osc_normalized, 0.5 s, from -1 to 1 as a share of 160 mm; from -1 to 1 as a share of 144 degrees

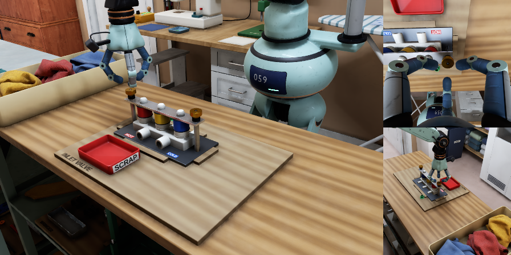R 581 -75 139, 0 0 -100, -49 -87 0, 36, tips 0 -26 133, 23 13 133, -22 13 132. Base. Camera 1068 603 436, -64 -62 -46, -68 73 -4

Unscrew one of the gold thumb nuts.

[0.004, -0.001, -0.148, 0.000, 0.000, 0.000, 0.49, 0.000, 0.000, 0.000, 0.000, 0.000, 0.000, 0.000, 0.000, 0.000, 0.000, 0.000, 0.000]
